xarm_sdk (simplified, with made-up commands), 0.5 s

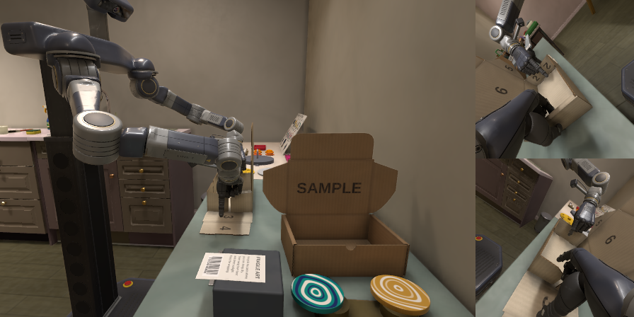R 482 -135 34, -9 11 -99, -2 99 11, 71, tips 15 -12 123, 16 106 124, 6 43 74, -11 39 66, -22 39 60. L 491 98 46, 14 0 -99, -3 100 -1, 2, tips 15 -36 123, 16 -61 124, 6 -45 58, -10 -43 56, -22 -42 50. Base. Camera 615 -932 357, -11 97 -21, 99 11 -1
right.set_servo_cartesian([481.6, -135.0, 34.2, 173.4, -5.2, -178.3])
right.set_gripper_position(632)
right.move_thumb(14.9, -11.8, 122.8)
right.move_index(15.7, 105.9, 123.5)
right.move_middle(6.0, 43.3, 73.8)
right.move_ring(-10.5, 39.4, 65.7)
right.move_little(-21.6, 38.6, 59.9)
left.set_servo_cartesian([491.1, 98.5, 46.2, -179.7, 8.1, -178.5])
left.set_gripper_position(17)
left.move_thumb(14.7, -36.2, 123.2)
left.move_index(16.4, -61.2, 123.9)
left.move_middle(6.4, -45.1, 58.1)
left.move_ring(-10.4, -43.1, 55.7)
left.move_little(-21.8, -42.1, 50.4)
base.move(0.0, 0.0, 0.0)

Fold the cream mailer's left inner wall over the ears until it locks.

right.set_servo_cartesian([480.6, -136.9, 27.5, 174.0, -6.0, -178.4])
right.set_gripper_position(633)
right.move_thumb(15.0, -12.5, 122.7)
right.move_index(16.1, 106.2, 123.5)
right.move_middle(5.9, 43.3, 75.0)
right.move_ring(-9.5, 40.4, 67.7)
right.move_little(-21.3, 38.6, 59.9)
left.set_servo_cartesian([491.4, 97.5, 56.3, -179.9, 8.0, -178.6])
left.set_gripper_position(67)
left.move_thumb(14.6, -32.4, 122.9)
left.move_index(15.7, -65.0, 124.0)
left.move_middle(6.4, -45.0, 60.6)
left.move_ring(-10.4, -42.1, 56.7)
left.move_little(-21.8, -42.1, 51.4)
base.move(0.0, 0.1, 0.0)
